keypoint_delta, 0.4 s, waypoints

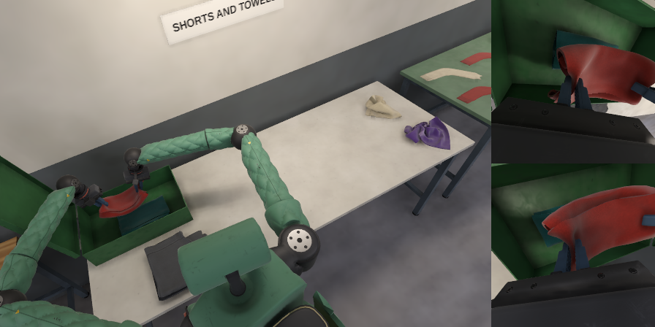R -655 1092 847, -25 96 -13, -85 -28 -44, 10. L -810 1094 766, 25 96 13, 86 -28 44, 9. Base. Camera 1317, -8 75 66, 99 11 0

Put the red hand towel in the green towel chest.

R519626517496500500504502503 L518626519498502497505499501
